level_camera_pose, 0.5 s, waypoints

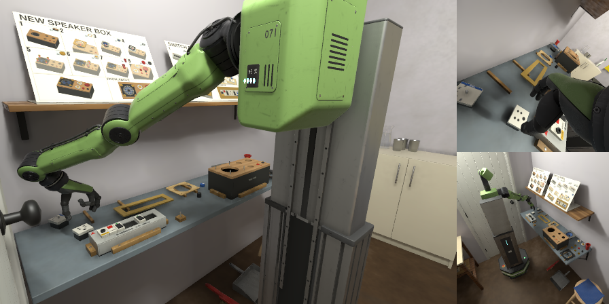R -496 416 729, 0 100 0, 54 0 84, 61, tips 15 9 124, 23 85 125, 6 85 125, -10 40 66. Base. Camera 1271, 1 25 97, 100 -3 0
R376604432500600500554500584061t500500500i500500500m500500500r500500500 B500500500

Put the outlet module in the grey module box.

R376620432500600500554500584061t500499500m500500501
